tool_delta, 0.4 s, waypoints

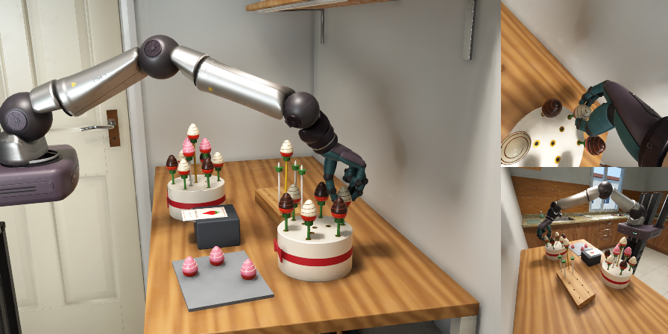R 201 383 1133, 0 100 -1, 93 0 37, 28, tips 15 25 124, 23 67 125, 6 69 125, -10 43 56, -22 42 51. Base. Camera 550, -1 26 96, 100 3 0

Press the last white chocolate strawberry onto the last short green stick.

R500499505500500500516t500491500i500509500m500509500r500498503l500498504 B500500500
